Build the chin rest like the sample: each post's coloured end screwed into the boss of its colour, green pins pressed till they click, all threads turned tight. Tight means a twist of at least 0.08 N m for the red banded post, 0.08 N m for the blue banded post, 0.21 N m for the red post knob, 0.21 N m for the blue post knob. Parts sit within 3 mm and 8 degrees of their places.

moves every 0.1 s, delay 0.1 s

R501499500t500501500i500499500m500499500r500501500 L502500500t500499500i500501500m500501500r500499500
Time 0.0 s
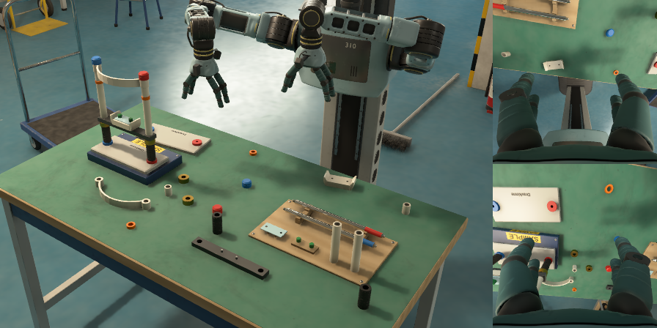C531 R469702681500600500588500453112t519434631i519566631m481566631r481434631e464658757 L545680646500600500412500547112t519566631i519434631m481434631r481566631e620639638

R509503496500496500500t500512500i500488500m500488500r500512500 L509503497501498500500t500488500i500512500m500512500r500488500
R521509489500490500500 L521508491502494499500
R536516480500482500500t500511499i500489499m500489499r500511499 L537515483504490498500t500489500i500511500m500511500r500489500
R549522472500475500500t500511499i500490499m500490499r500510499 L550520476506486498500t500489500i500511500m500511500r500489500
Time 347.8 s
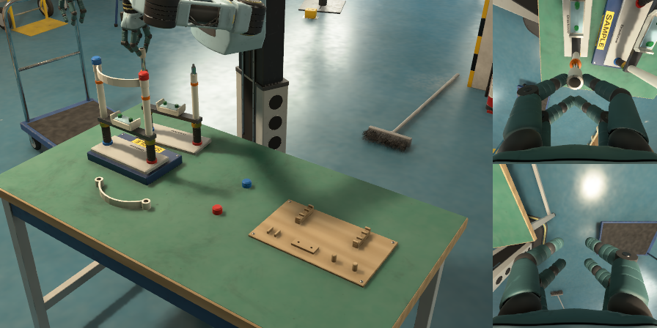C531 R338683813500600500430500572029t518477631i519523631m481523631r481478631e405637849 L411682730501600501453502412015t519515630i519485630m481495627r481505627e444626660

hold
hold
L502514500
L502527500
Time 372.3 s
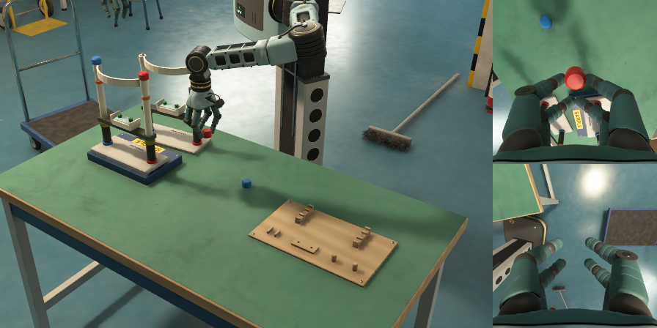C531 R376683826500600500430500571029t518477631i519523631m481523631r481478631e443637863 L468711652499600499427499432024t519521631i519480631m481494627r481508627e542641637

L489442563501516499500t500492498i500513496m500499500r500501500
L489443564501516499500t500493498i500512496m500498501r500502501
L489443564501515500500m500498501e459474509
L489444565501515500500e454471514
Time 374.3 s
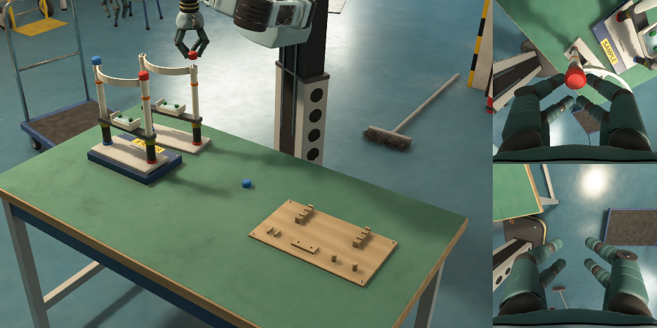C531 R376683826500600500430500571029t518477631i519523631m481523631r481478631e443637863 L458675709499600500404500471024t519521631i519480631m481491628r481510628e507624649

L501507500
L501507499
L501507499
L502506499
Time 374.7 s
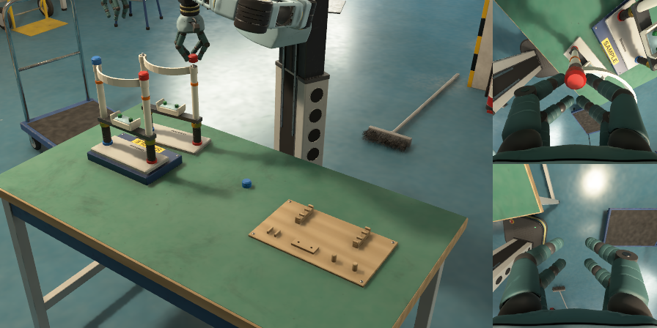C531 R376683826500600500430500571029t518477631i519523631m481523631r481478631e443637863 L458678709499600501404499471024t519521631i519480631m481491628r481510628e506625649

L502505500
L502504500
L501503500
L501502499
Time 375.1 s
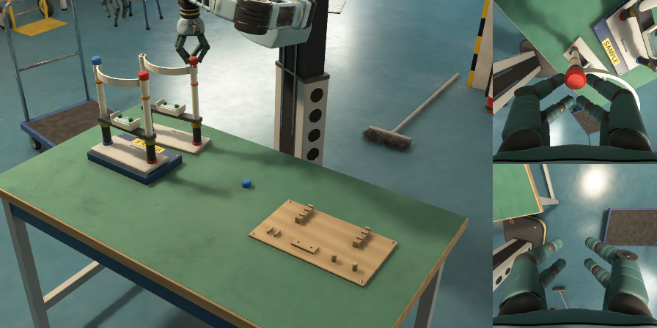C531 R376683826500600500430500571029t518477631i519523631m481523631r481478631e443637863 L458680709499600501404499471024t519521631i519480631m481491628r481510628e506626649

hold
hold
L502500500
hold
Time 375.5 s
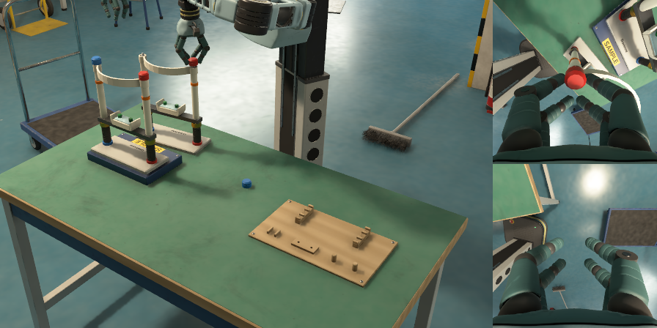C531 R376683826500600500430500571029t518477631i519523631m481523631r481478631e443637863 L458680709499600501404499471024t519521631i519480631m481491628r481510628e506626649

hold
hold
Lt500492498i500512497m500501500
L502500501500505500500
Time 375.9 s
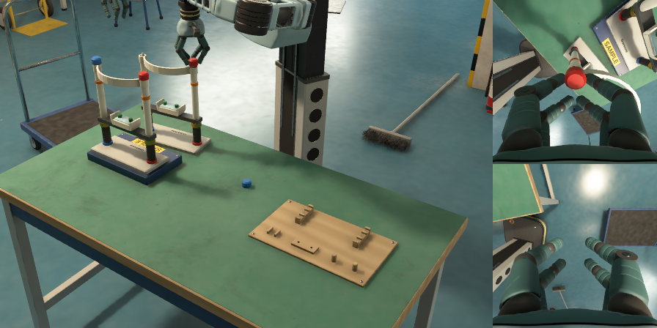C531 R376683826500600500430500571029t518477631i519523631m481523631r481478631e443637863 L458681708499600501404499471024t519521631i519480631m481491628r481510628e507627648

L504501501500519500500
L507502501500535500500
L510502500500550500500t500493498i500511496m500499500r500501500
L511501499500559500500t500494498m500498500e504504497
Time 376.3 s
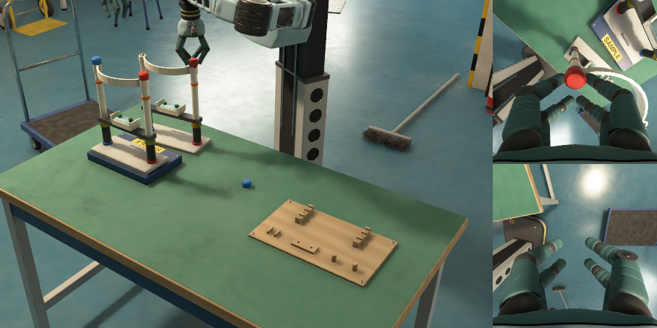C531 R376683826500600500430500571029t518477631i519523631m481523631r481478631e443637863 L459681709499600501401499488024t519521631i519480631m481492628r481510628e507627648

L511502497499563499500
L510501495499564500500
L509501493500565500500t500492498i500514495m500502499r500498499
L508501492500564500500t500491497i500517494m500505498r500495498
